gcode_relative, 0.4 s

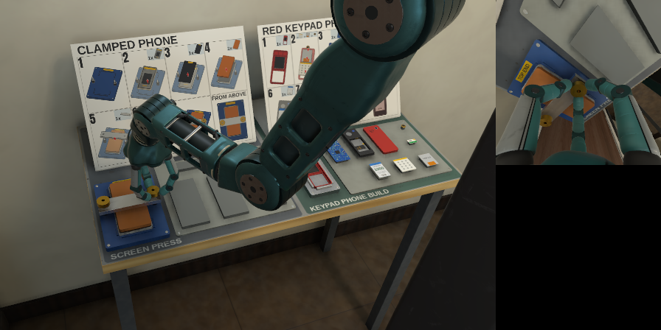R 513 36 45, -6 1 -100, -98 20 7, 25, tips 0 -21 153, 19 11 153, -17 10 154. Base. Camera -151 439 818, 51 -54 -67, -68 -73 7

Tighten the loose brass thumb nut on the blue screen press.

G91 G1 X1.6 Y-3.2 Z0.6 A0.2 B0.5 C-37.1 S7.9
M100 (thumb) 0.0 7.9 -2.8
M100 (index) -7.8 -4.5 -4.6
M100 (middle) 7.1 -4.7 -5.7
